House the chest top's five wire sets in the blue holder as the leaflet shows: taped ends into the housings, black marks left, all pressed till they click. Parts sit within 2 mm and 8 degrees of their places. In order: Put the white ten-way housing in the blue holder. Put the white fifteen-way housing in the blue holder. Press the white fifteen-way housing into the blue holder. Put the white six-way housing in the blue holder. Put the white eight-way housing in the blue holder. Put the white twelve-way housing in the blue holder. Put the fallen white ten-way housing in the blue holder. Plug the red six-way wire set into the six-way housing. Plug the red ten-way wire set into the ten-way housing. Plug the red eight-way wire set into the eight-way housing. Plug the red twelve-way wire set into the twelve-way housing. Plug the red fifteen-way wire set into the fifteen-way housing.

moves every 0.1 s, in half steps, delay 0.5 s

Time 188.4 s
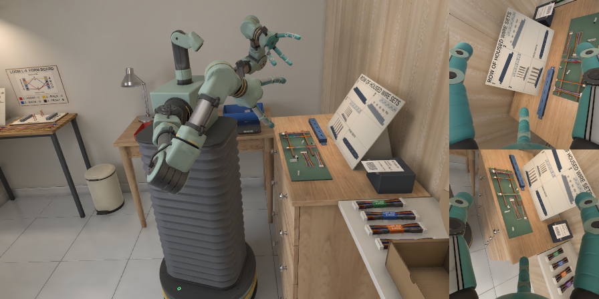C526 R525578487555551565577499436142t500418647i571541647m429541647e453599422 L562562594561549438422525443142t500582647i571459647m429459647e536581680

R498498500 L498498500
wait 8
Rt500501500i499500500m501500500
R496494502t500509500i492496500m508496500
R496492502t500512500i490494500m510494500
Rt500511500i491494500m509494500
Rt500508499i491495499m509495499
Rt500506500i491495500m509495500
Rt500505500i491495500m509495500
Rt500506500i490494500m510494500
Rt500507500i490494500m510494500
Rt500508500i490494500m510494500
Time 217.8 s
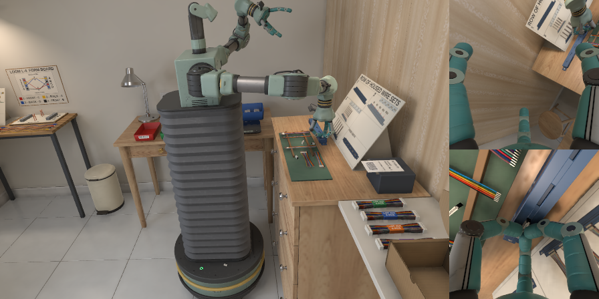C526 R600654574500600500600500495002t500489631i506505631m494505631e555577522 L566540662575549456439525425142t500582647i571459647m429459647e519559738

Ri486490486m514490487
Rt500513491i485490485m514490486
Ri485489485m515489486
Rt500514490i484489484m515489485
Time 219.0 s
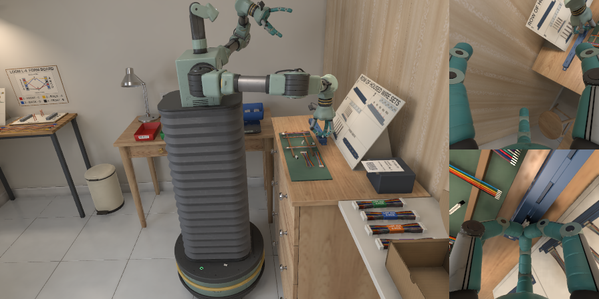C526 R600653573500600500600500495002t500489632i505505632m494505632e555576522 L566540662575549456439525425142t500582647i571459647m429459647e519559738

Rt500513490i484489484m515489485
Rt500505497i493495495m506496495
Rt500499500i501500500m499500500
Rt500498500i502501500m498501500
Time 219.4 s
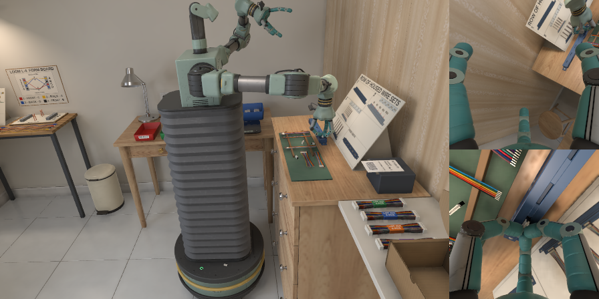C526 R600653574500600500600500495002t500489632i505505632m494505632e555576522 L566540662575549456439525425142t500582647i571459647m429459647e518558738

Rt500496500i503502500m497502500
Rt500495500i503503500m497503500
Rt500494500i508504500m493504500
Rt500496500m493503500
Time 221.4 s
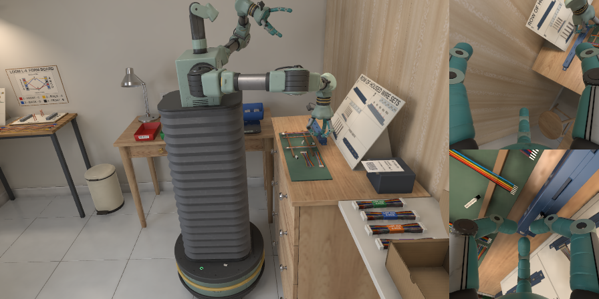C526 R596652570496600493600504495021t500481632i516509633m484509632e555573522 L566540662575549456439525425142t500582647i571459647m429459647e518559738

R493500491i507504510
R493488491i508504511
R493482493i508505511
R495484495
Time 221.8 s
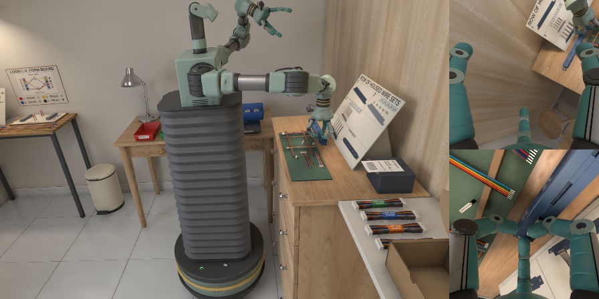C526 R597654571497600493600503495018t500481632i512507626m484509632e555575523 L566540663575549456439525425142t500582647i571459647m429459647e519558738

Ri506504506
hold
Ri504503502
hold
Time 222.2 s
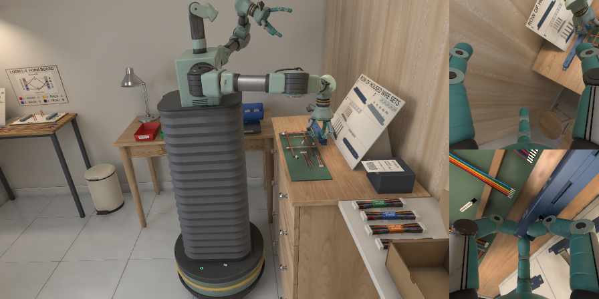C526 R596653571496600493600503495019t500481632i514508630m484509632e555575522 L566540662575549456439525425142t500582647i571459647m429459647e519558738

Ri503502500
Ri502501499
Ri501501499
Ri500500499
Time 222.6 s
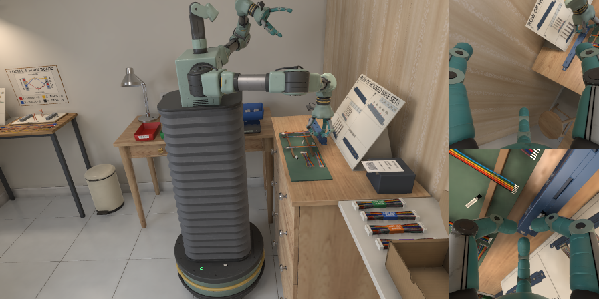C526 R596652570496600493600504495022t500481632i518510636m484509632e555574522 L566540662575549456439525425142t500582647i571459647m429459647e519559738

Ri498499498
Ri497498497
Ri497498498
hold
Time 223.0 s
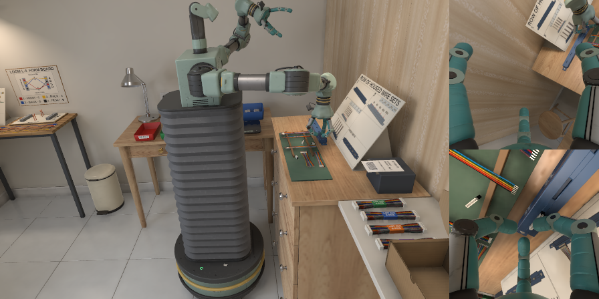C526 R596652570496600492600504495024t500481632i519511636m484509632e555574522 L566540662575549456439525425142t500582647i571459647m429459647e518558738

hold
hold
hold
hold
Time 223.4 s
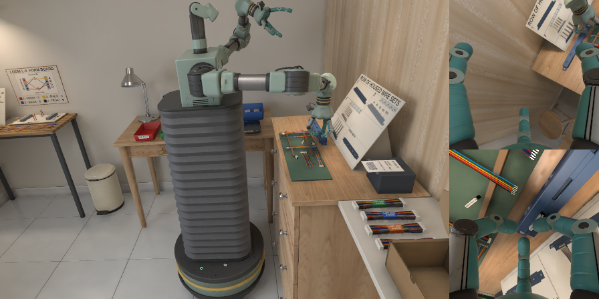C526 R596652570496600492600504495023t500481632i518511634m484509632e555574522 L566540662575549456439525425142t500582647i571459647m429459647e518558738

hold
R485486496502514500500t500498501i502501500m498501501
R475478495502530498500
R473476493501558496500t500498500
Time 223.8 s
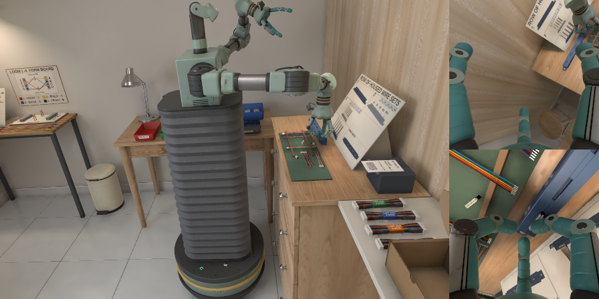C526 R596652570496600492600504495021t500481632i516509633m484509632e555574522 L566540662575549456439525425142t500582647i571459647m429459647e518558738

R477484491501580494500m499501500
R483494490503596494500
R486498488503604494500
R486500488503606496500
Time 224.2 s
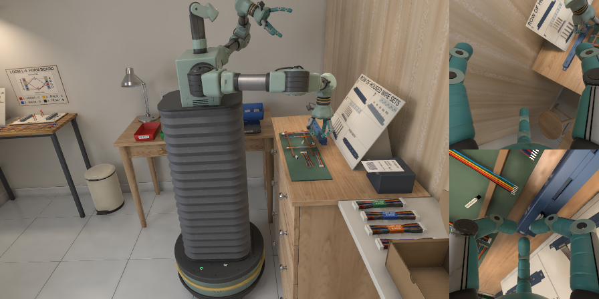C526 R596652570496600492600504494022t500481632i516509633m484509632e555574522 L566540662575549456439525425142t500582647i571459647m429459647e518558738

R486500488503606496500
R486500488504606498500e487538475
R484500488504606498500e484534472
R486500488504606500500e485538476
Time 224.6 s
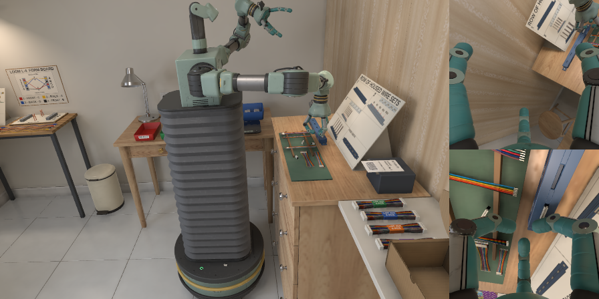C526 R592649570496600495591502459025t500479633i518510633m482510633e553574517 L566540662575549456439525425142t500582647i571459647m429459647e518558738

R486500488504606500500
R486500488506606501500
R487498490506606501500
R486500488506606503500
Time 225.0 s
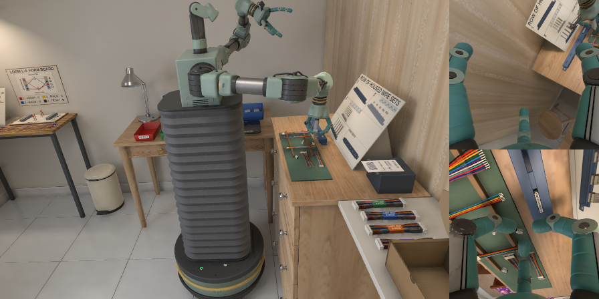C526 R591649568497600499554501416026t500479633i518510633m482510633e551577513 L566540662575549456439525425142t500582647i571459647m429459647e518558738

R487500490504602503500
R491498491502574504500
R493500495502544502500
hold
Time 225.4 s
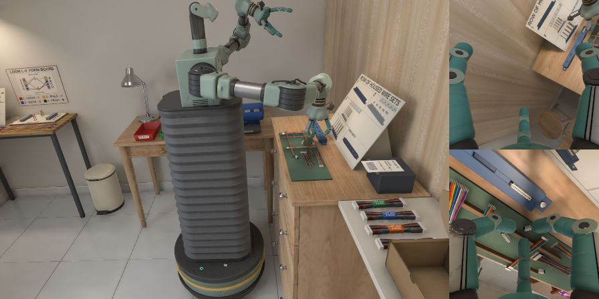C526 R589649567498600503499503400026t500479633i518510633m482510633e549583508 L566540662575549456439525425142t500582647i571459647m429459647e518558738

hold
R498498498500500500500
hold
hold
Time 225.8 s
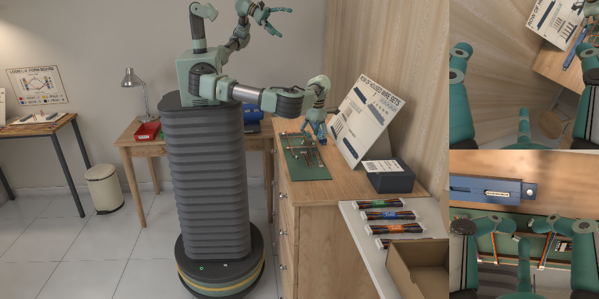C526 R587650565499600507447505415026t500479633i518510633m482510633e546587505 L566540662575549456439525425142t500582647i571459647m429459647e518558738

R496496499498530502500t500502500i498499500m501499500
R496498499497564504500i497498499m502499499
R496498499495592507500t500507496i491495494m509495494
R496498499495602507500t500501499i498499499m502499499
